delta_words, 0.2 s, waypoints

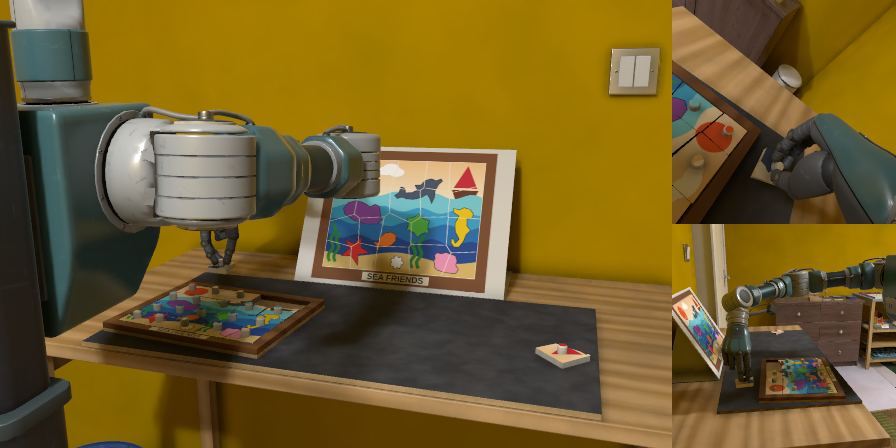R -232 364 1291, 1 100 0, -94 1 34, 6, tips 15 36 125, 24 57 125, 6 57 126, -10 40 59, -21 39 54. Base. Camera 432, 0 23 97, 100 2 0

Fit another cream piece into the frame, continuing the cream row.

R right 63 up 8 near 88 cw 7 close 6t501512496i499494498m500493497r500501498l500501498 B500500499
